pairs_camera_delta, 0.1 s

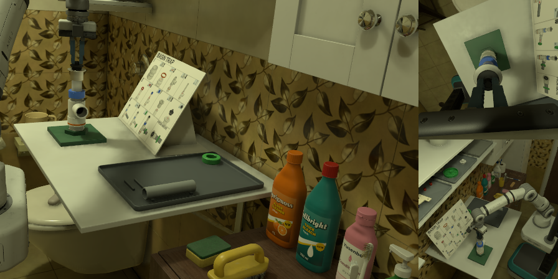R -420 -253 1483, -10 95 31, 95 0 31, 13. Base. Camera 525, 9 -94 -31

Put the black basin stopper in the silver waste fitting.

position x=-1 y=+8 z=+3 grip=-7 | base forward=+0 left=+0 turn_left=+0.0
